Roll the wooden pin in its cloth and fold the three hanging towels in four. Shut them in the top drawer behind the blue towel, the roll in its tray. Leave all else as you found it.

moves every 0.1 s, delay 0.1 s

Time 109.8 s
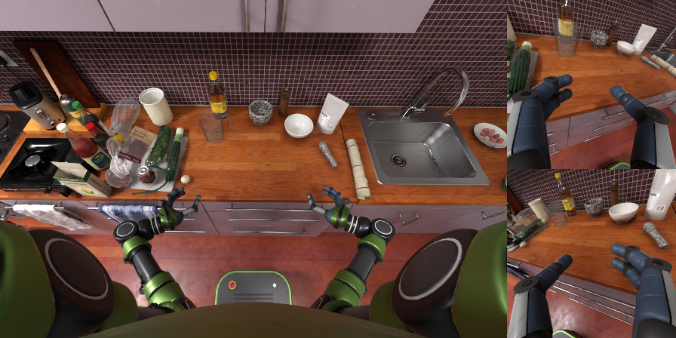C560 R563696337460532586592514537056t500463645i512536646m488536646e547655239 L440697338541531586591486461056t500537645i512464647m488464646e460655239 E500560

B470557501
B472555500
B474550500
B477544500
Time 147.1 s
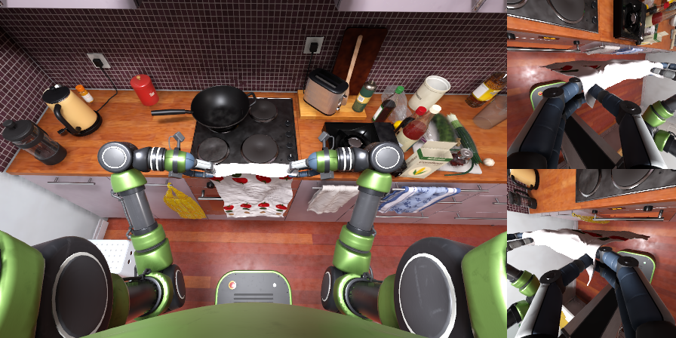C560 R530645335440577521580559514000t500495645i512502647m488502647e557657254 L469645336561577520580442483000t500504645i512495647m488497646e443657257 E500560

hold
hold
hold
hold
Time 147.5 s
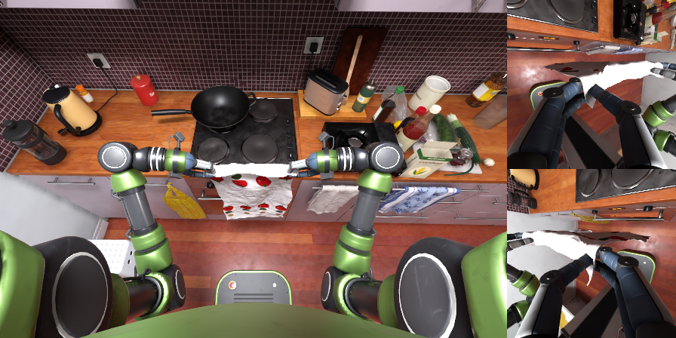C560 R530645335440577521580559514000t500495645i512502647m488502647e557657254 L469645336561577520580442483000t500504645i512495647m488497646e443657257 E500560

hold
hold
hold
hold
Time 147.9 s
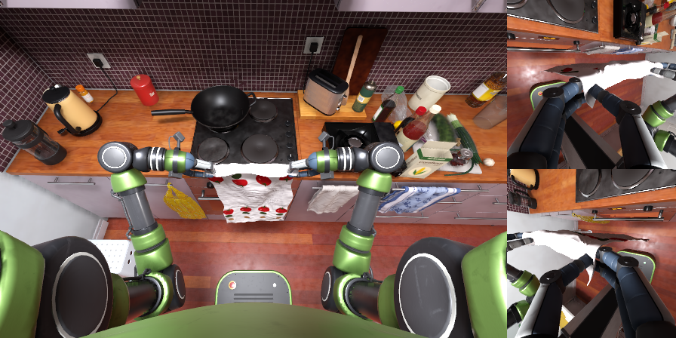C560 R530645335440577521580559514000t500495645i512502647m488502647e557657254 L469645336561577520580442483000t500504645i512495647m488497646e443657257 E500560

hold
hold
hold
hold
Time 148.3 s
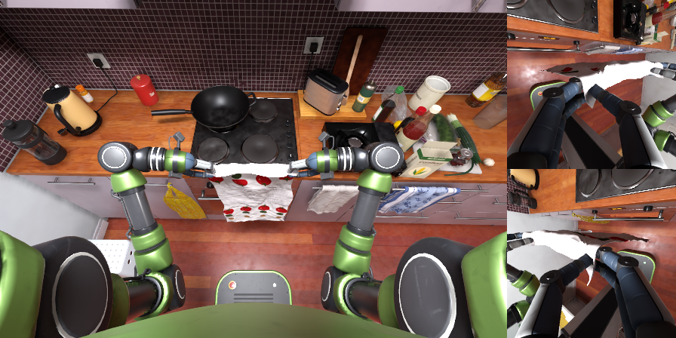C560 R530645335440577521580559514000t500495645i512502647m488502647e557657254 L469645336561577520580442483000t500504645i512495647m488497646e443657257 E500560

hold
hold
hold
hold
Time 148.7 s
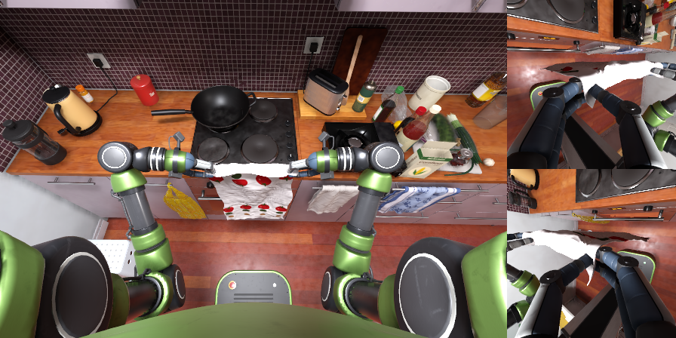C560 R530645335440577521580559514000t500495645i512502647m488502647e557657254 L469645336561577520580442483000t500504645i512495647m488497646e443657257 E500560

hold
hold
hold
hold
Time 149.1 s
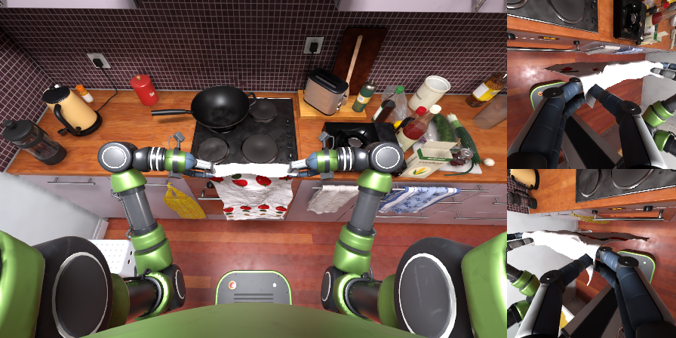C560 R530645335440577521580559514000t500495645i512502647m488502647e557657254 L469645336561577520580442483000t500504645i512495647m488497646e443657257 E500560

hold
hold
hold
hold
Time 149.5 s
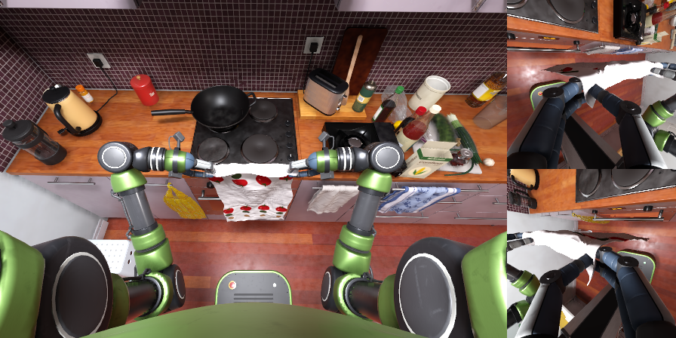C560 R530645335440577521580559514000t500495645i512502647m488502647e557657254 L469645336561577520580442483000t500504645i512495647m488497646e443657257 E500560

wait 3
B500498500
B500495500
B500492500
B500489500
B500485500
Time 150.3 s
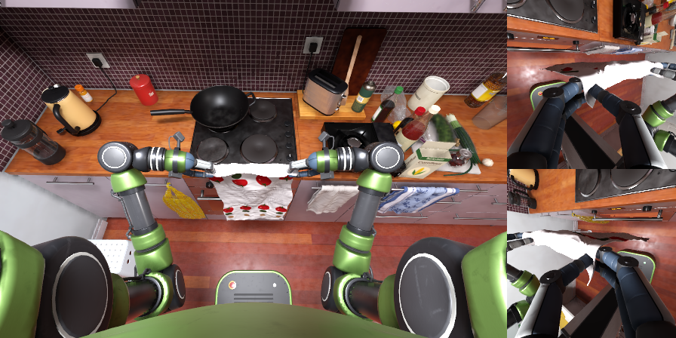C560 R531645335440577521580558514000t500495645i512502647m488502647e558657254 L469645336561577520579442483000t500504645i512495647m488497646e444657257 E500560

B500482500
B500479500
B500476499
B500472499
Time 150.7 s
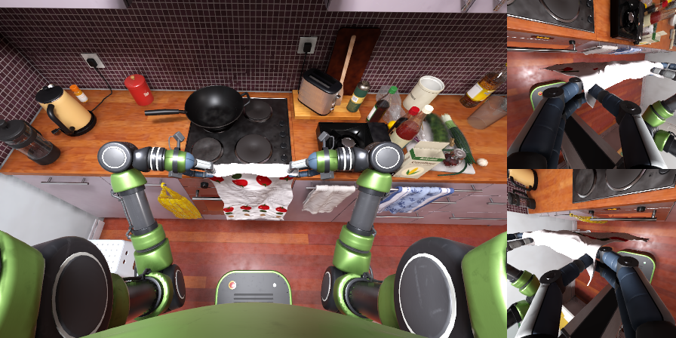C560 R531645335440577521580558514000t500495645i512502647m488502647e557657254 L469645336561577520579442483000t500504645i512495647m488497646e443657257 E500560

B500469500
B500467500
B500464499
B500461499
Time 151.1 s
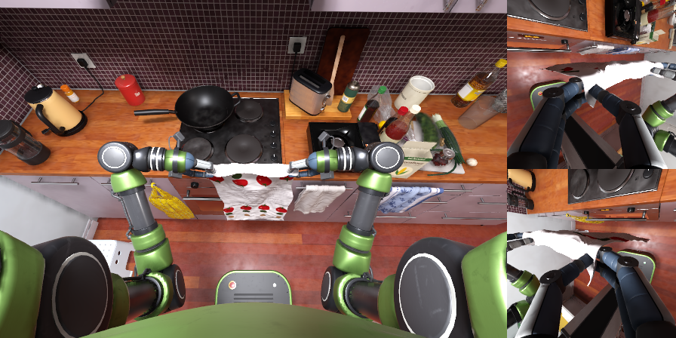C560 R531645335440577521580558514000t500495645i512502647m488502647e558657254 L469645336561577520579442483000t500504645i512495647m488497646e443657257 E500560

B500458500
B500456500
B500454499
B501451499
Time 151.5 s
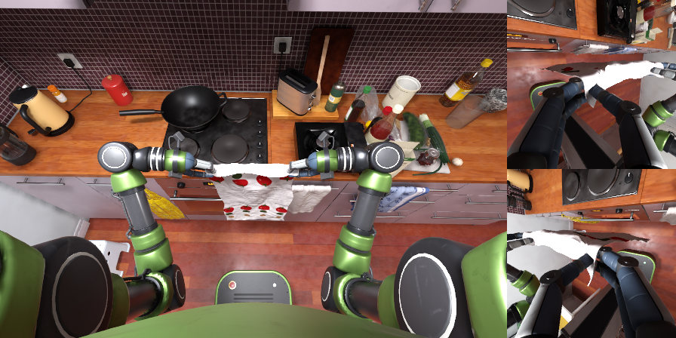C560 R531645335440577521580558514000t500495645i512502647m488502647e558657254 L469645336561577520579442483000t500504645i512495647m488497646e443657257 E500560

B501448500
B500446500
B500444499
B500442499
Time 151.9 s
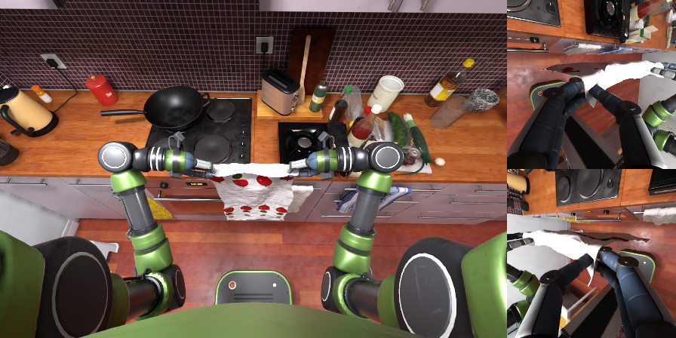C560 R531645335440577521580558514000t500495645i512502647m488502647e558657254 L469645336561577520579442483000t500504645i512495647m488497646e443657257 E500560

B500440499
B500439499
B500437499
B500436499
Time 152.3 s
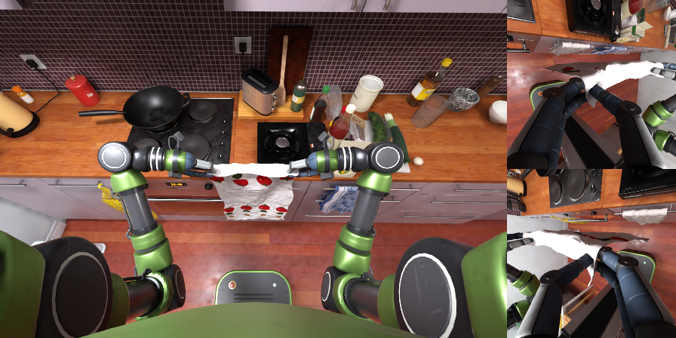C560 R531645335440577521580559514000t500495645i512502647m488502647e557657254 L469645336561577520579442483000t500504645i512495647m488497646e443657257 E500560

B500434499
B500433499
B500432500
B500431500
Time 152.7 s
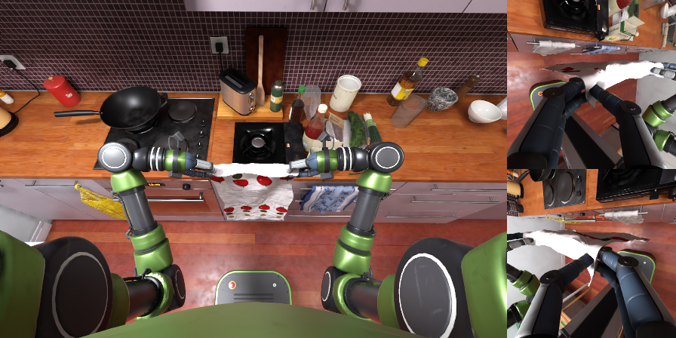C560 R531645335440577521580559514000t500495645i512502647m488502647e557657254 L469645336561577520579442483000t500504645i512495647m488497646e443657257 E500560

B500430499
B500429499
B501429499
B501429499
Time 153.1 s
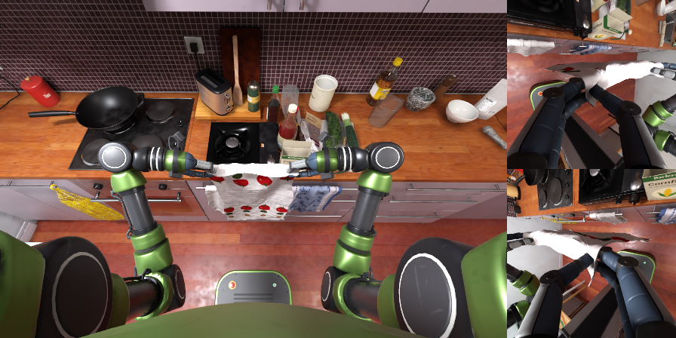C560 R530645335440577521580559514000t500495645i512502647m488502647e557657254 L469645336561577520579442483000t500504645i512495647m488497646e443657257 E500560

B500429499
B500428499
B500428499
B500429499
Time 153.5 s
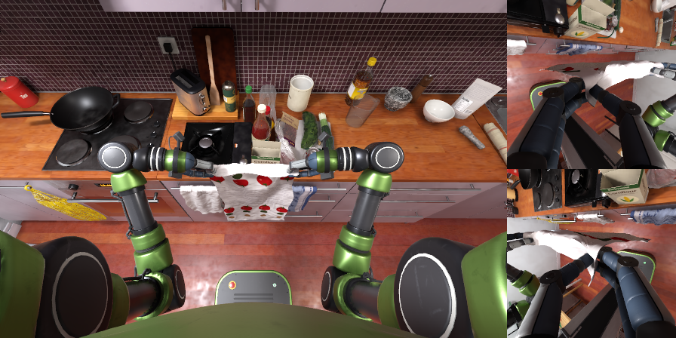C560 R531645335440577521580559514000t500495645i512502647m488502647e561657254 L469645336561577520579442483000t500504645i512495647m488497646e447657257 E500560

B500430499
B500430499
B500430499
B500431499
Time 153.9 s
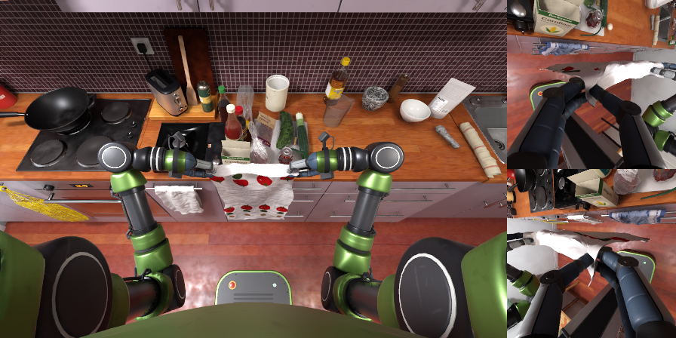C560 R530645335440577521580559514000t500495645i512502647m488502647e557657254 L469645336561577520580442483000t500504645i512495647m488497646e443657257 E500560

B500433500
B500434500
B500435499
B500436499
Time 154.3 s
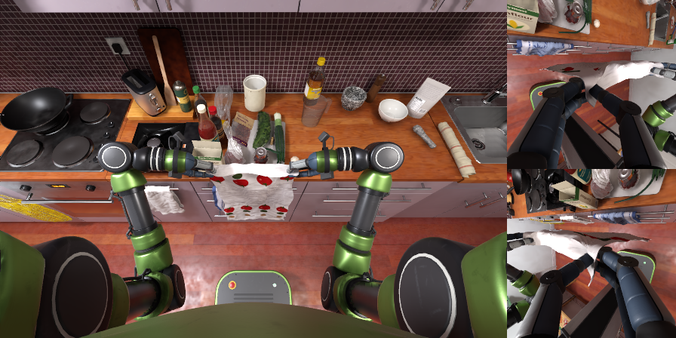C560 R530645335440577521580559514000t500495645i512502647m488502647e557657254 L469645336561577520580442483000t500504645i512495647m488497646e443657257 E500560

B500438499
B501440499
B501441499
B500443500
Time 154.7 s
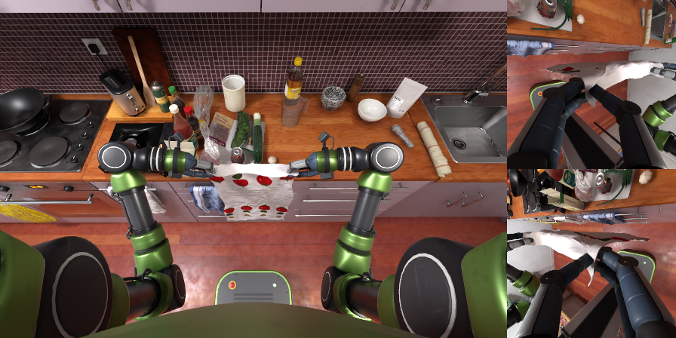C560 R530645335440577521580559514000t500495645i512502647m488502647e560657255 L469645336561577520580442483000t500504645i512495647m488497646e446657257 E500560

B500445500
B500448499
B500450499
B500453499
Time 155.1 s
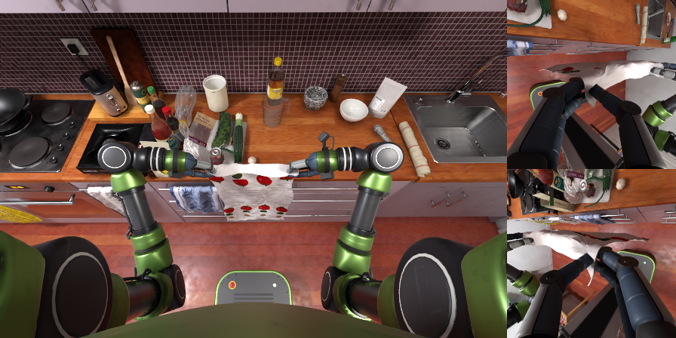C560 R530645335440577521580559514000t500495645i512502647m488502647e557657254 L469645336561577520580442483000t500504645i512495647m488497646e442657257 E500560

B500455500
B500457500
B500460499
B500463499
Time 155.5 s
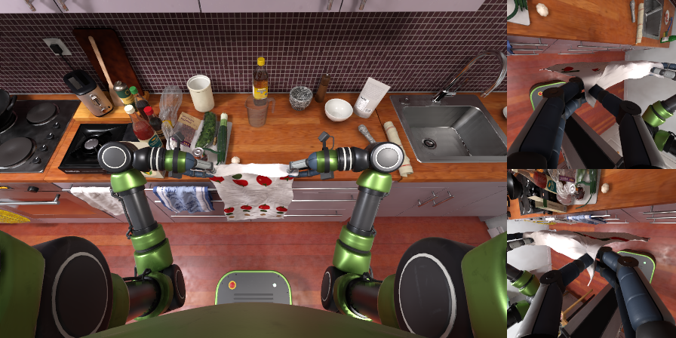C560 R530645335440577521580559514000t500495645i512502647m488502647e557657254 L469645336561577520580442483000t500504645i512495647m488497646e443657257 E500560

B500466500
B500469500
B500472499
B500474500
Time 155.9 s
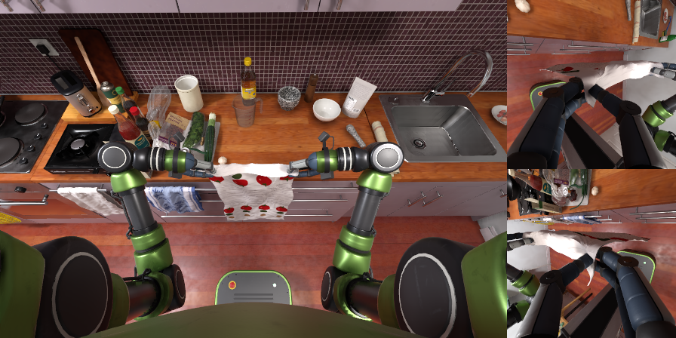C560 R530645335440577521580559514000t500495645i512502647m488502647e556657254 L469645336560577520580442483000t500504645i512495647m488497646e442657257 E500560

B500477500
B500481500
B500484499
B500487500
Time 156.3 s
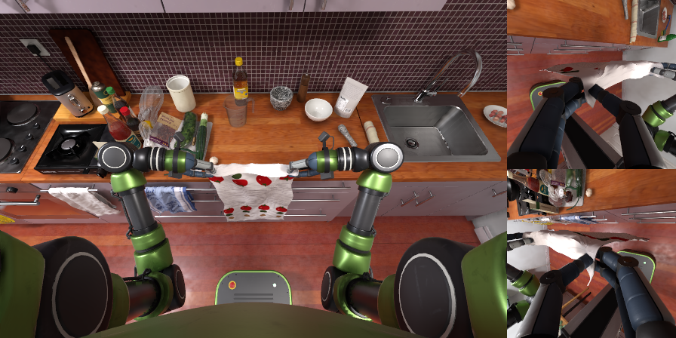C560 R530645335440577521580559514000t500495645i512502647m488502647e556657254 L469645336560577520580442483000t500504645i512495647m488497646e442657257 E500560

B500491500
B500494500
hold
hold
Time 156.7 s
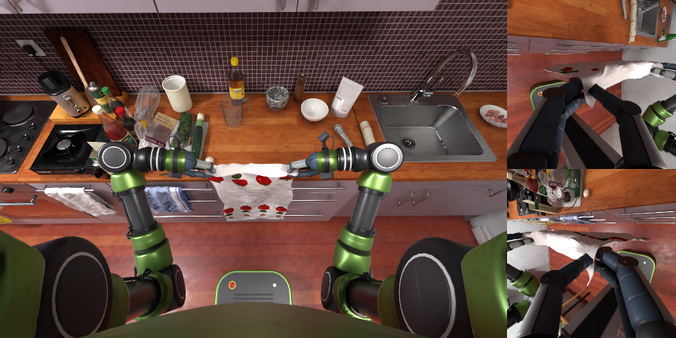C560 R530645335440577521580559514000t500495645i512502647m488502647e557657254 L469645336561577520580442483000t500504645i512495647m488497646e443657257 E500560

hold
R499499499 L499500499
hold
hold
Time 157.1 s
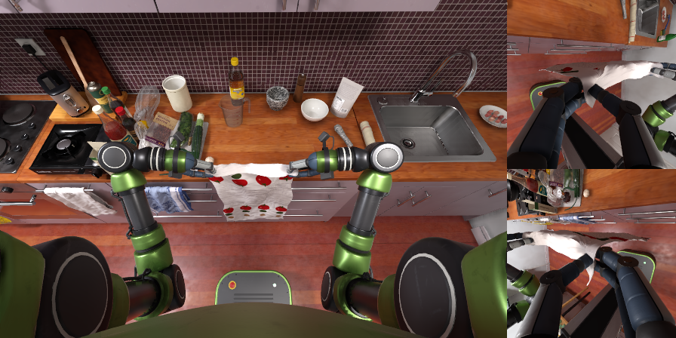C560 R531645335440577521580559514000t500495645i512502647m488502647e557657254 L469645336561577520579442483000t500504645i512495647m488497646e443657257 E500560

hold
hold
hold
hold
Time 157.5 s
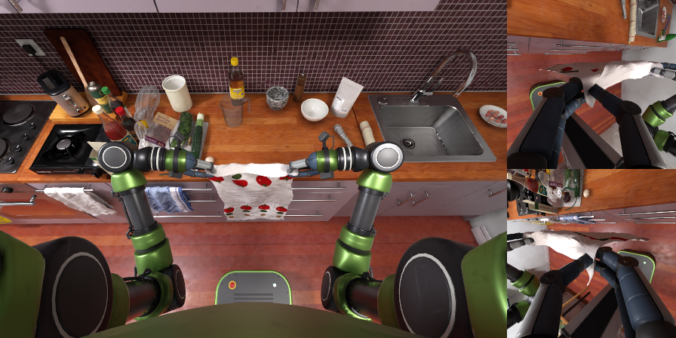C560 R530645335440577521580559514000t500495645i512502647m488502647e557657255 L469645336561577520580442483000t500504645i512495647m488497646e443657257 E500560

hold
L499500499
B501500500
B508499500
B519499500
B531499501
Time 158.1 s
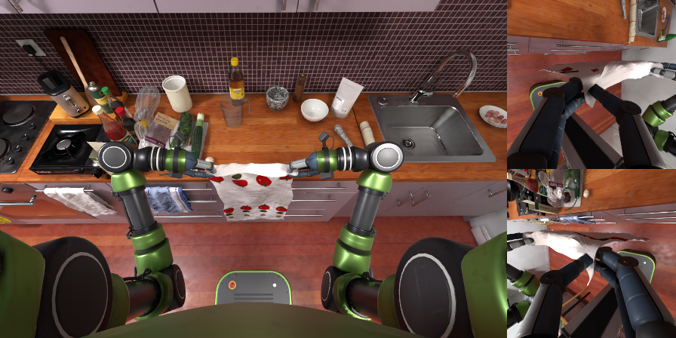C560 R530644335440577522580558515000t500495645i512502647m488502647e557657256 L469645336561577520580442483000t500504645i512495647m488497646e443657258 E500560

B541498501
B548497501
B551498501
B550498501
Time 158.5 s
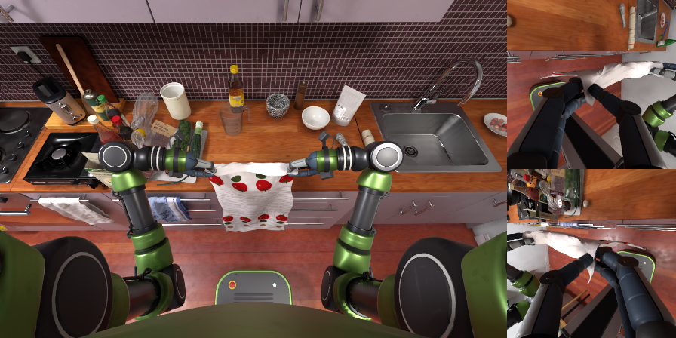C560 R530644336440577522580558514000t500495645i512502647m488502647e557657256 L469645336561577520580442483000t500504645i512495647m488497646e443657258 E500560

B546498501
B539498501
B531499501
B520499500
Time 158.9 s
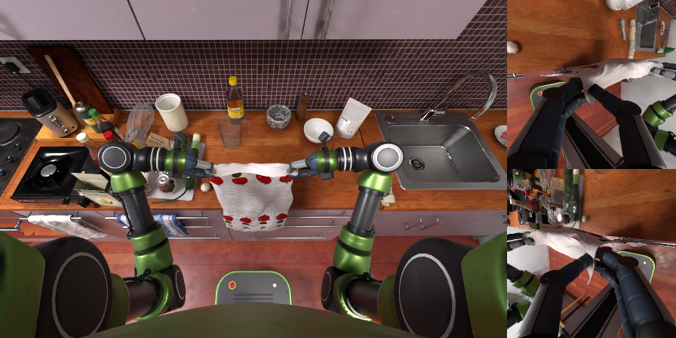C560 R530645334440577521580559514000t500495645i512502647m488502647e557657252 L469645335561577519580442483000t500504645i512495647m488497646e443657255 E500560

B509499500
hold
hold
hold
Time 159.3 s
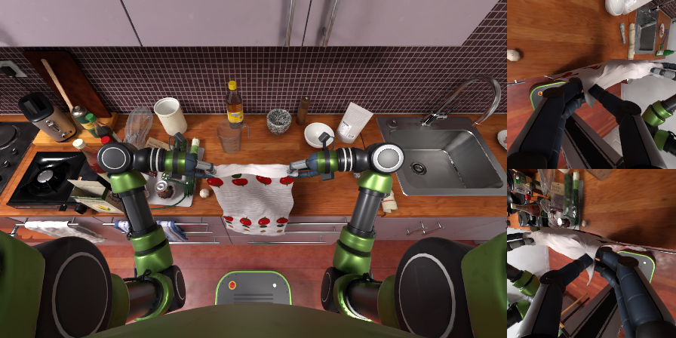C560 R530645334440577521580559514000t500495645i512502647m488502647e557657252 L469645334561577520580442483000t500504645i512495647m488497646e443657255 E500560

hold
hold
hold
hold
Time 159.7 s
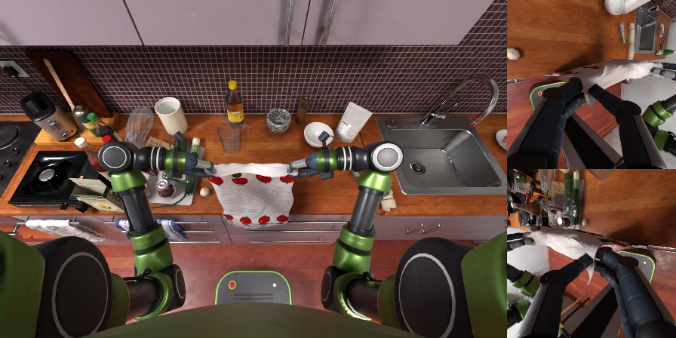C560 R530645335440577522580559514000t500495645i512502647m488502647e557657255 L469645336561577520580442483000t500504645i512495647m488497646e443657258 E500560

hold
hold
hold
hold
